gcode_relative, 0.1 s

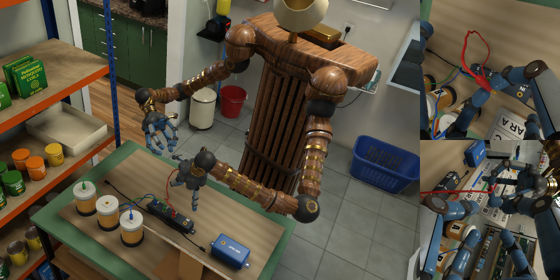R 585 -164 309, 23 90 -38, 73 10 68, 56, tips 0 -38 179, 38 0 178, 0 38 179, -38 0 179. L 611 -6 237, -13 -48 -87, -97 25 0, 8, tips 0 13 162, 116 0 177, 0 -14 162, -123 0 175. Base. Camera 1339 731 1364, -58 -50 -65, -71 69 11

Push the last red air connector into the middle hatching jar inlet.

T1 G91 G1 X-3.5 Y0.6 Z-2.7 A1.2 B0.0 C-0.4 S55.6
T2 G91 G1 X0.0 Y0.0 Z0.0 A0.0 B0.0 C0.0 S0.0
